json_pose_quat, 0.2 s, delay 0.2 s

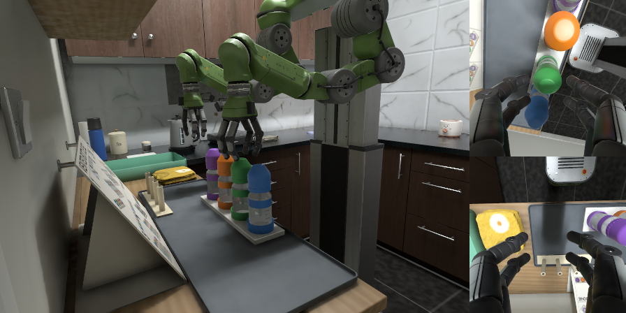R 443 -220 221, 0 0 -100, 1 100 0, 56, tips 19 -36 147, 18 36 147, -18 36 147, -18 -37 147. L 448 135 202, 0 -1 -100, -97 -25 0, 53, tips 19 35 147, 18 -35 147, -18 -35 147, -18 35 147. Base. Camera 804 759 354, -46 -86 -22, -87 48 -5
{"right": {"position": [0.443, -0.220, 0.221], "rotation": [0.001, -0.004, -1.000, -0.001], "gripper": 0.056, "thumb": [0.019, -0.036, 0.147], "index": [0.018, 0.036, 0.147], "middle": [-0.018, 0.036, 0.147], "ring": [-0.018, -0.037, 0.147]}, "left": {"position": [0.448, 0.135, 0.202], "rotation": [0.001, 0.789, -0.614, 0.004], "gripper": 0.053, "thumb": [0.019, 0.035, 0.147], "index": [0.018, -0.035, 0.147], "middle": [-0.018, -0.035, 0.147], "ring": [-0.018, 0.035, 0.147]}, "base": [0.000, 0.000, 0.000]}

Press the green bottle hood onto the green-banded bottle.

{"right": {"rotation": [0.000, -0.004, -1.000, -0.001]}, "left": {"position": [0.449, 0.208, 0.227], "rotation": [0.002, 0.789, -0.614, 0.001], "thumb": [0.019, 0.034, 0.147], "middle": [-0.018, -0.035, 0.146], "ring": [-0.018, 0.035, 0.146]}}
